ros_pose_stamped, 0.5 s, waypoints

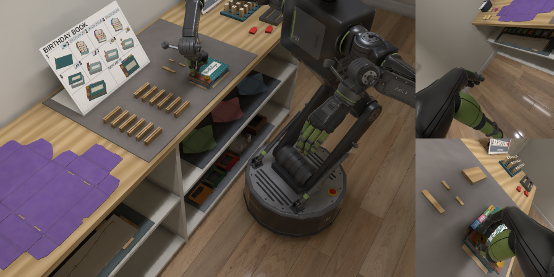R 381 -330 862, 1 -1 -100, -76 -65 0, 16, tips 15 32 124, 24 64 125, 6 63 125, -10 40 61, -21 40 55. L 402 390 1099, 0 -1 -100, -100 0 0, 96, tips 15 12 123, 21 -106 124, 4 -106 125, -13 -107 122, -28 -104 102. Base. Camera 1096 944 1990, -36 -59 -73, -85 53 -2
right_pose: {position: {x: 0.3810, y: -0.3299, z: 0.8622}, orientation: {x: 0.909, y: -0.416, z: 0.004, w: 0.001}}
right_gripper: {position: 0.0164}
right_thumb: {thumb_x: 0.0154, thumb_y: 0.0321, thumb_z: 0.1238}
right_index: {index_x: 0.0240, index_y: 0.0642, index_z: 0.1255}
right_middle: {middle_x: 0.0059, middle_y: 0.0629, middle_z: 0.1253}
right_ring: {ring_x: -0.0096, ring_y: 0.0399, ring_z: 0.0605}
right_little: {little_x: -0.0207, little_y: 0.0398, little_z: 0.0545}
left_pose: {position: {x: 0.4020, y: 0.3904, z: 1.0990}, orientation: {x: 0.708, y: -0.706, z: 0.002, w: 0.001}}
left_gripper: {position: 0.0960}
left_thumb: {thumb_x: 0.0151, thumb_y: 0.0120, thumb_z: 0.1231}
left_index: {index_x: 0.0211, index_y: -0.1057, index_z: 0.1242}
left_middle: {middle_x: 0.0040, middle_y: -0.1062, middle_z: 0.1253}
left_ring: {ring_x: -0.0125, ring_y: -0.1069, ring_z: 0.1215}
left_little: {little_x: -0.0281, little_y: -0.1044, little_z: 0.1022}
base: {forward: 0.0000, left: 0.0000, turn_left: 0.000}

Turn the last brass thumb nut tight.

right_pose: {position: {x: 0.3807, y: -0.3312, z: 0.8612}, orientation: {x: 0.553, y: -0.833, z: 0.001, w: -0.003}}
right_gripper: {position: 0.0017}
right_thumb: {thumb_x: 0.0159, thumb_y: 0.0417, thumb_z: 0.1211}
right_index: {index_x: 0.0226, index_y: 0.0571, index_z: 0.1234}
right_middle: {middle_x: 0.0055, middle_y: 0.0571, middle_z: 0.1227}
right_ring: {ring_x: -0.0096, ring_y: 0.0409, ring_z: 0.0567}
right_little: {little_x: -0.0211, little_y: 0.0408, little_z: 0.0519}
left_pose: {position: {x: 0.4018, y: 0.3897, z: 1.0984}, orientation: {x: 0.708, y: -0.706, z: 0.002, w: 0.001}}
